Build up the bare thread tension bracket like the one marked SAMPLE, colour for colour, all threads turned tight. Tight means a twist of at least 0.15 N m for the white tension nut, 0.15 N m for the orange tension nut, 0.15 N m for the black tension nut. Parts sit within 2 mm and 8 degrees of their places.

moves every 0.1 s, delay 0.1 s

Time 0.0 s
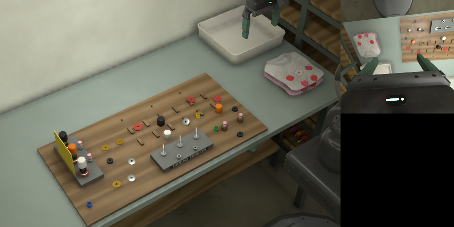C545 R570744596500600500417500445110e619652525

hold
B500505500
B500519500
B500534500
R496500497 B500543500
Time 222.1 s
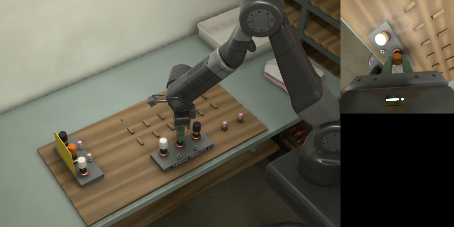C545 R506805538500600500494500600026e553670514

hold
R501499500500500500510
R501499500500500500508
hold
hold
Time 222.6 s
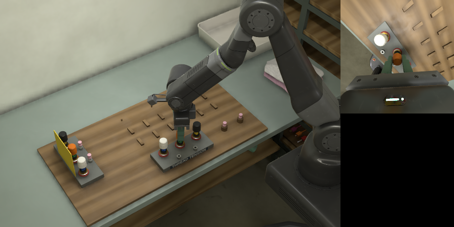C545 R506805538500600500495500600034e553670514

R501499500500496500500
R501500500500477500500
R502500500500456500500
R502499500500447500500
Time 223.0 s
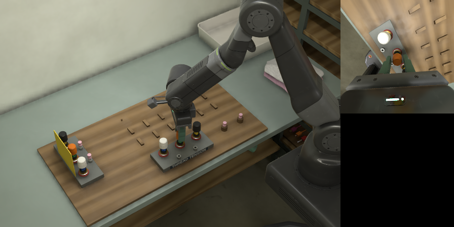C545 R506805538500600500452500588034e553670514

R501499500500445500500
R501499500500445500500
R501499500500445500500
R501499500500445500500
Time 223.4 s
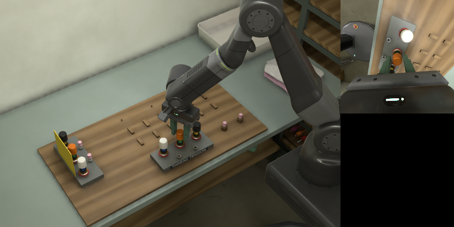C545 R506805538500600500403500523034e553670514

R501500500500445500500
R501500500500445500500
R502499500500445500500
R502499500500445500500
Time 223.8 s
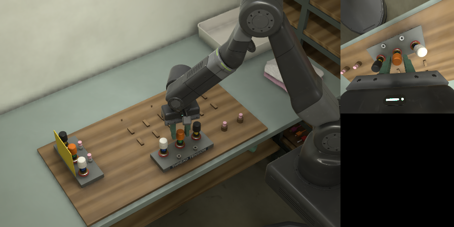C545 R506805538500600500417500444034e553670514

R501499500500445500500
R501499500500445500500
R501499500500445500500
R501500500500445500500
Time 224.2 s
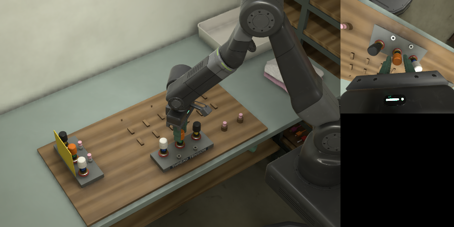C545 R506805538500600500476500403034e553670514

R501500500500445500500
R501499500500445500500
R501499501500445500500
R501499501500445500500
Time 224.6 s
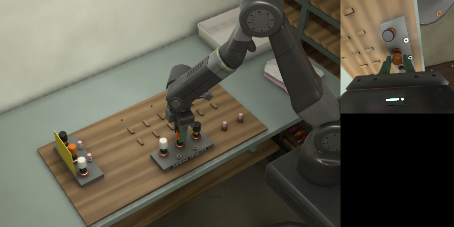C545 R506805538500600500556500417034e553670514

R501499500500445500500
R501499499500445500500
R501499500500445500500
R501500500500445500500
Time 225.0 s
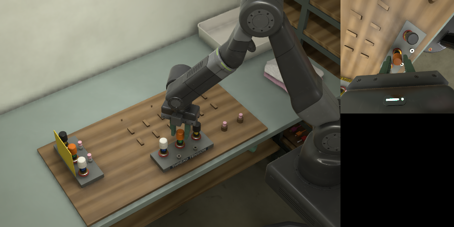C545 R506805538500600500599500486034e553670514

R502500500500445500500
R502499500500445500500
R501499500500445500500
R501499500500445500500
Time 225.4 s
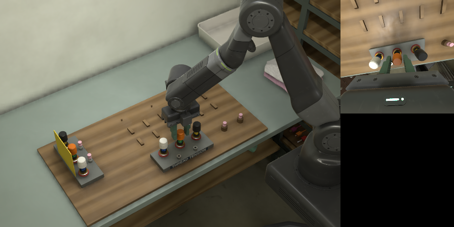C545 R506805538500600500577500564034e553670514

R501499500500449500500
R501499500499468500500
hold
R501500500500498501500
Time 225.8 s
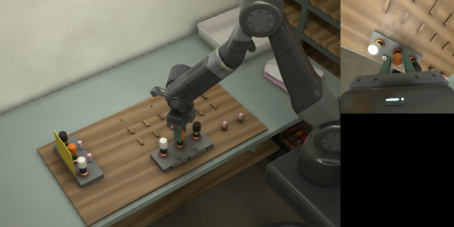C545 R506805538500600500537500593034e553670514

R501500500500500501482
hold
hold
R501499500
